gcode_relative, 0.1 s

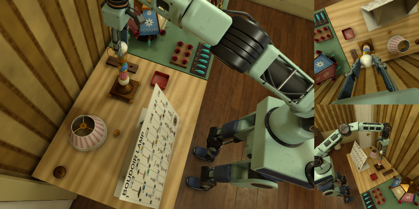R 675 -92 338, -1 1 -100, 6 100 0, 43. Base. Camera 457 373 929, 3 -43 -90, -95 -30 11

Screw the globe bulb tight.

G91 G1 X0.0 Y0.0 Z0.0 A0.0 B0.0 C0.2 S53.1
